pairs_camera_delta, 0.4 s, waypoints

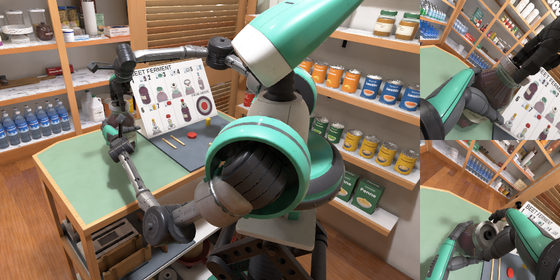R -340 -138 1057, -5 86 51, -52 -46 72, 85, tips 14 -3 124, 23 97 125, 6 97 125, -10 41 62, -22 40 55. L -336 -57 1105, 24 -31 92, 96 19 -19, 96, tips 15 11 123, 21 -116 117, 4 -112 123, -13 -112 119, -28 -108 100. Base. Camera 652, 6 -86 -51

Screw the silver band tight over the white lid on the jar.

R: position x=+0 y=-1 z=+0 rotation rx=+1.7 ry=-37.2 rz=-21.6 grip=-1 thumb thumb_x=+0 thumb_y=+0 thumb_z=+0 index index_x=+0 index_y=+0 index_z=+0 middle middle_x=+0 middle_y=-1 middle_z=+0 ring ring_x=+0 ring_y=+0 ring_z=+3 little little_x=+1 little_y=-1 little_z=+3 | L: position x=+0 y=+0 z=+1 rotation rx=-0.1 ry=+0.2 rz=-0.3 grip=-1 thumb thumb_x=+0 thumb_y=-8 thumb_z=+2 index index_x=+0 index_y=+1 index_z=+1 middle middle_x=+0 middle_y=+6 middle_z=+2 ring ring_x=+0 ring_y=+5 ring_z=+1 little little_x=+1 little_y=+1 little_z=+1 | base forward=+0 left=+0 turn_left=+0.0
